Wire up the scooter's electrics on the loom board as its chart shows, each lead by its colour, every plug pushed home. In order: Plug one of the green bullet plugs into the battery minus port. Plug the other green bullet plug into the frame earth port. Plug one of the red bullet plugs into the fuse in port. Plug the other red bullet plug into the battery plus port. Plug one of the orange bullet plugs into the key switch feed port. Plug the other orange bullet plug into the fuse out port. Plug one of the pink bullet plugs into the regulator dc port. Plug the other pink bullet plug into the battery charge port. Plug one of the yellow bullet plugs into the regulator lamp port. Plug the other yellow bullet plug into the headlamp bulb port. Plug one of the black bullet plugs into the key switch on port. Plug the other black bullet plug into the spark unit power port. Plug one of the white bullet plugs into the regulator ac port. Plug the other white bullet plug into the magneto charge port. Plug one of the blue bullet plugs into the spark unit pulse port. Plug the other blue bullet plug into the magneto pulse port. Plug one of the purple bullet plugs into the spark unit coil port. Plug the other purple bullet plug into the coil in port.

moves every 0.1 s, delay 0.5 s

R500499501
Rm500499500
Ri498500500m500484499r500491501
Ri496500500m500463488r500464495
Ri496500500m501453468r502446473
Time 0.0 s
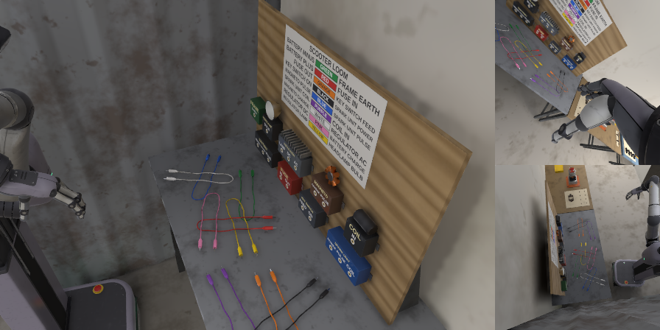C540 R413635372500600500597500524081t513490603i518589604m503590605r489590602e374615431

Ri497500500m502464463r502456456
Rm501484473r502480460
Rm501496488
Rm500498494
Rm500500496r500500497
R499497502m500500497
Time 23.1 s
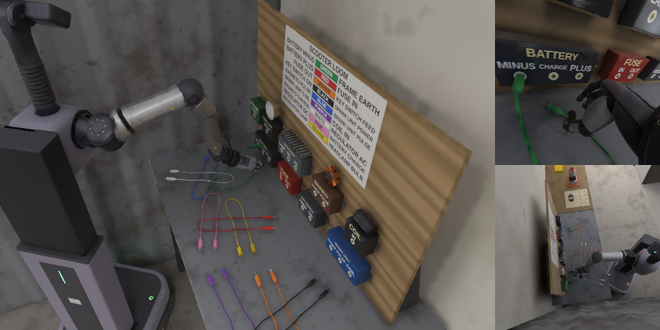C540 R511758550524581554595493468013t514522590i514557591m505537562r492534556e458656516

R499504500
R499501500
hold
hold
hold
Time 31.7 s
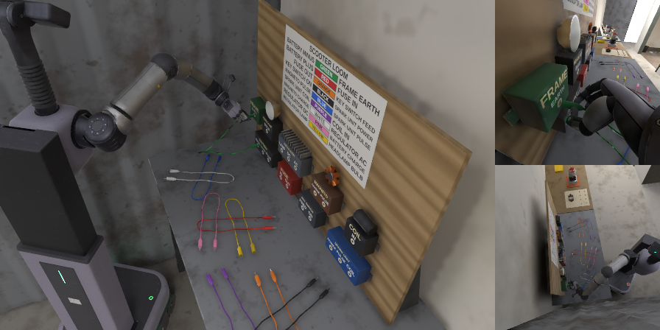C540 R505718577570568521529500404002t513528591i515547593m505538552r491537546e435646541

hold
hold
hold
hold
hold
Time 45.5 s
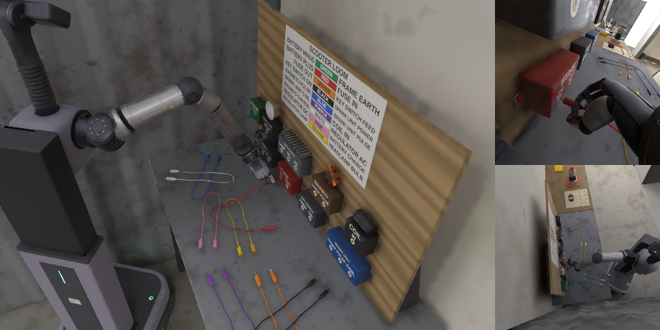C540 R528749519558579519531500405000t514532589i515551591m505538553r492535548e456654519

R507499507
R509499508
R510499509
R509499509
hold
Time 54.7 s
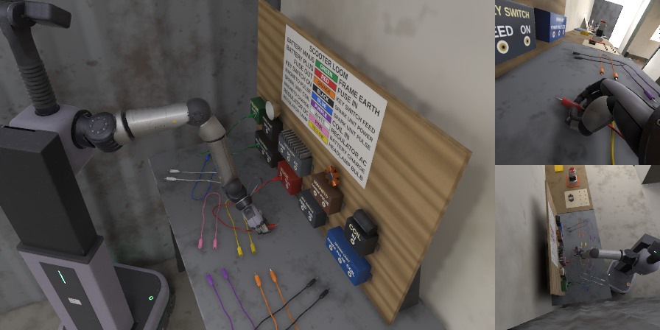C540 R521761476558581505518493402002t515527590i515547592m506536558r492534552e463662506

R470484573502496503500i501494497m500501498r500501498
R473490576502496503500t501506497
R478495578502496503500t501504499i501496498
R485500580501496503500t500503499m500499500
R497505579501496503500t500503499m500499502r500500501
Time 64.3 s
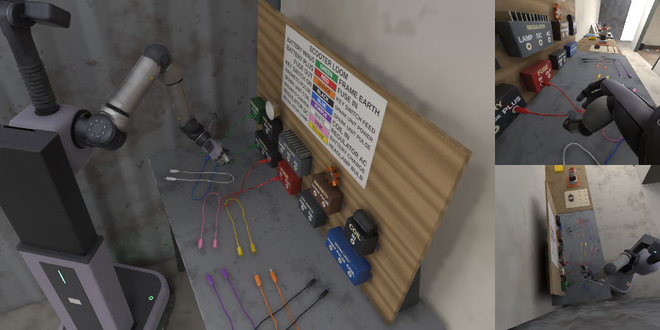C540 R489734532571568519526500403012t514522591i514557592m505536563r492534555e432635536

B472474432
B474476438
B479481449
B486486465
B493494483
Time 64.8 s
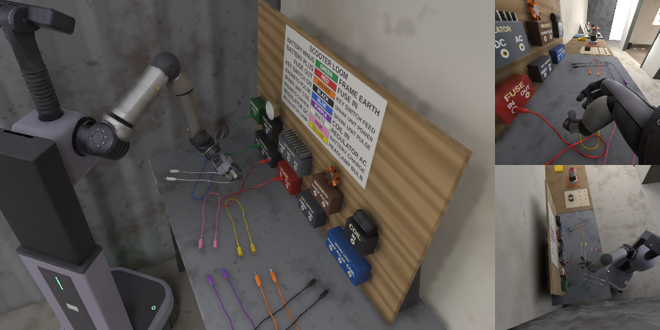C540 R501734499573568508511500401012t514522591i514557592m505536563r492534555e448635508

hold
hold
hold
hold
hold
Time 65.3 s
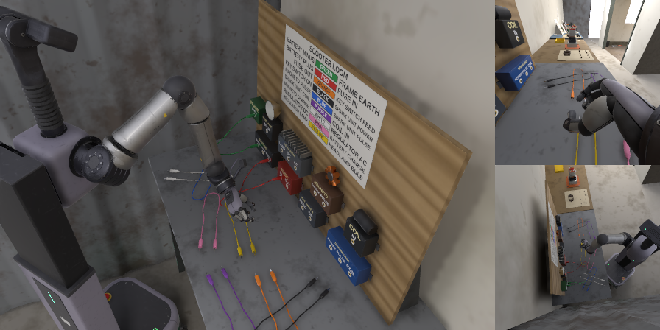C540 R509734457573568495492501400012t514522591i514557592m505536563r492534555e457635481

hold
hold
R504503486
R511507471500499500500
R516510457500496500500
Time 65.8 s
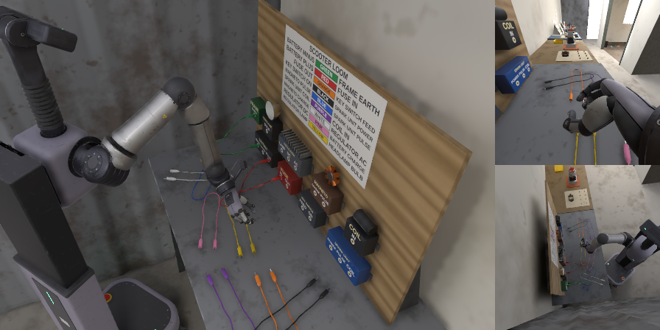C540 R509734458573568494492500400012t514522591i514557592m505536563r492534555e457635481

R518510452500491501500
R515509457499485501500
R511507463499480502500
R508506470499477502500
R507506474499475503500
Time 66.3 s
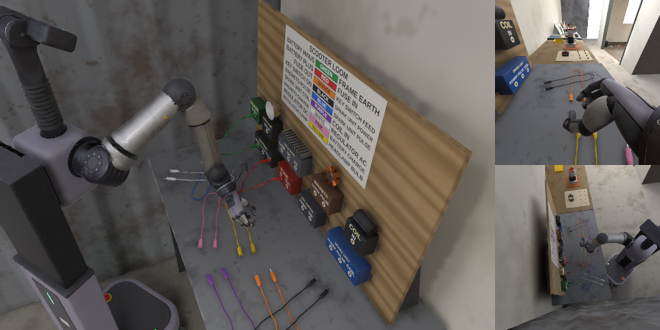C540 R511735453573568495493500400012t514522591i514557592m505536563r492534555e459637479

R507506477499473503500
R507506478498472503500
R507506479498471502500
R507506480498470502500
R507507481498469502500
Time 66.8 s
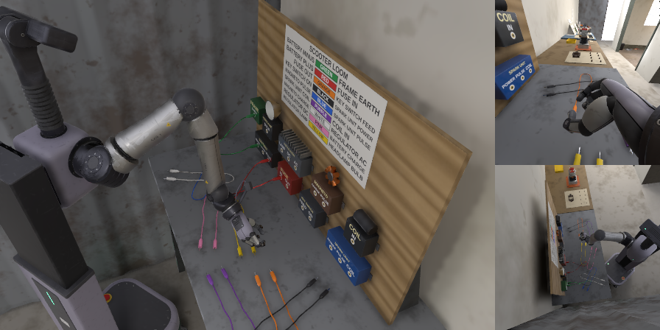C540 R517738439571569510514499401012t514522591i514557592m505536563r492534555e465639469

R507507481497468502500
R507507481497467502500
R507507481497465501500
R507508481496464501500
R507509482496463501500
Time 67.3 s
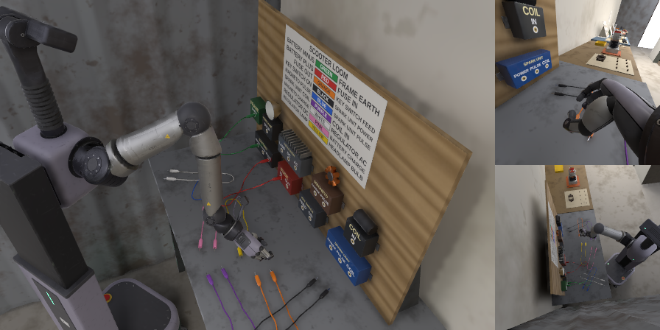C540 R520741431561572533549498413012t514522591i514557592m505536563r492534555e469642453

R507511483495462501500
R507512484495461501500
R507513485495460501500
R506514486496459500500
R505516488496460500500
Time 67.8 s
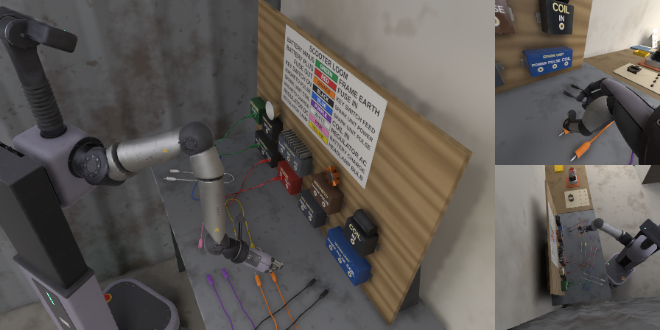C540 R523744424541575553582496443012t514522591i514557592m505536563r492534555e472648440

R504518491496461499500
R503518495496467498500
R502516497497474498500
R501511498
R500505499499492499500
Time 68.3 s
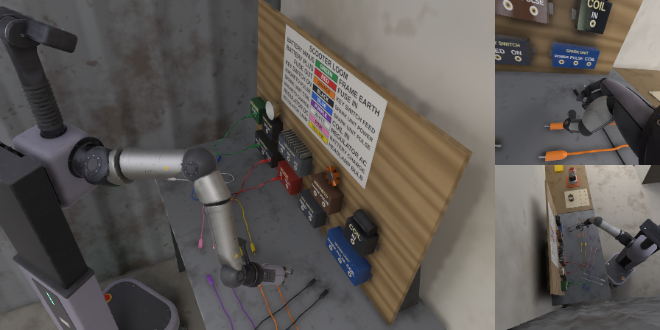C540 R525750418506578562600494497012t514522591i514557592m505536563r492534555e473662429

hold
hold
hold
hold
hold
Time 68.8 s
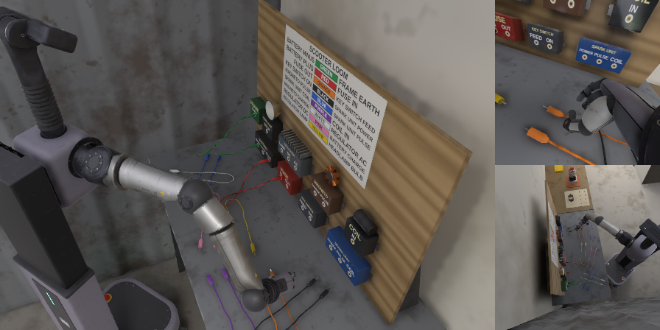C540 R526756416488580558595493530012t514522591i514557592m505536563r492534555e470674419

hold
R499499502
hold
hold
R499499502
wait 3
R496510513499500500500
R494520523
R493527526
R494526521
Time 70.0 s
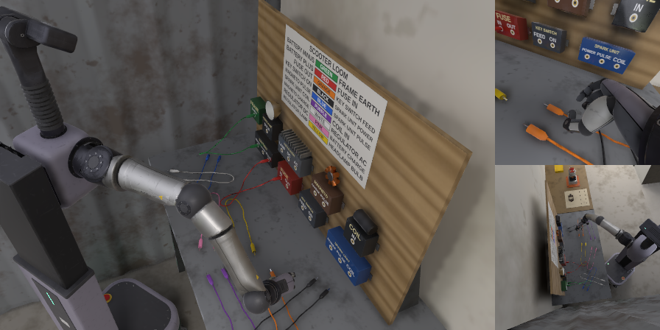C540 R526756416487581558595493531012t514522591i514557592m505536563r492534555e470674418

R496521513
R498515507500501500500
hold
hold
R499501501
hold
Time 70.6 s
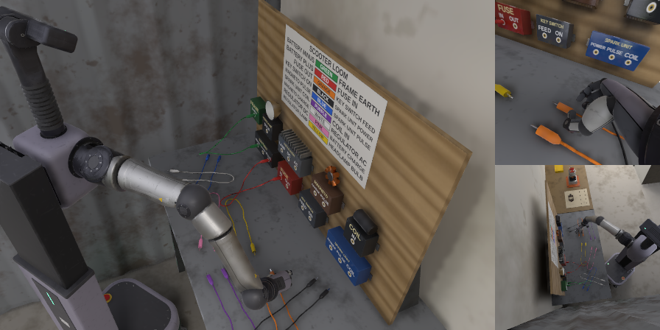C540 R524765423487581557595493531012t514522591i514557592m505536563r492534555e469676417

hold
hold
R499500501t499499500
Rt500504500i501495500
hold
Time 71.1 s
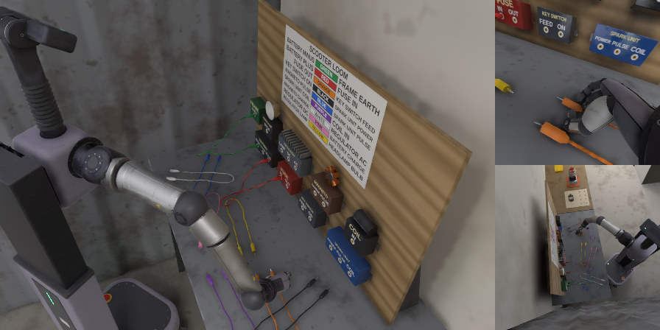C540 R524767424488581558595493530012t515522590i514557592m505536563r492534555e468678416

Ri501495500
Ri500495500
Rt499502500i500495500
Ri500495500
Rt499502500i501495500
Rt499499500i500499499
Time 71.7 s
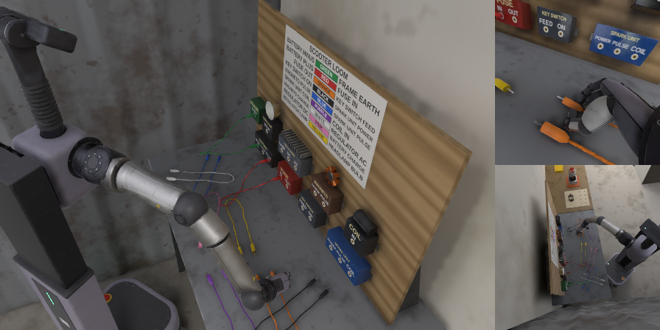C540 R524767424488581558595493530007t516525590i515553592m505536563r492534555e468678415

Rt500502499i501496498m500500499r500500499
Rt500505498i501493496m500500497r500500498
Rt500507497i501492496r500500497
Rt500505499i501495498m500500497
R499496501t499503499i500497499m500500497r500500498
